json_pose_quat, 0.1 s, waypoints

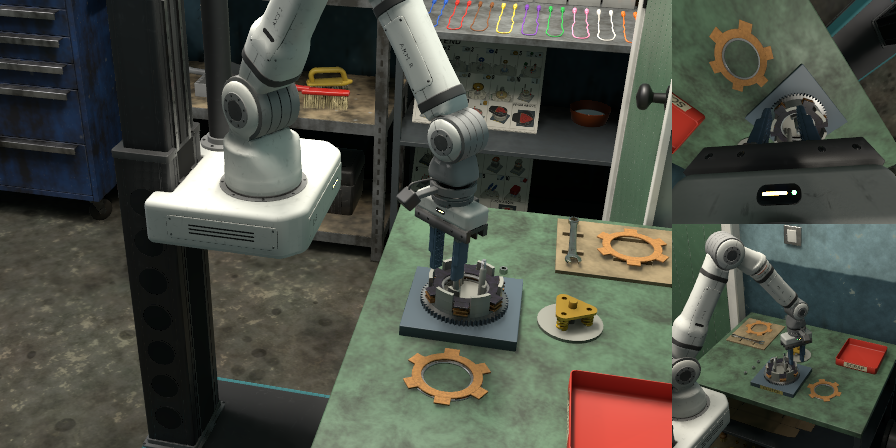R 439 -241 134, -1 -1 -100, -80 60 0, 35. Base. Camera 555 -1464 890, -20 85 -49, 97 24 1
{"arm": {"position": [0.439, -0.241, 0.134], "rotation": [0.004, 0.445, -0.896, 0.002], "gripper": 0.035}, "base": [0.000, 0.000, 0.000]}

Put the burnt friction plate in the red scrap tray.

{"arm": {"position": [0.417, -0.164, 0.130], "rotation": [0.002, 0.588, -0.809, -0.004]}, "base": [-0.001, 0.000, 0.000]}
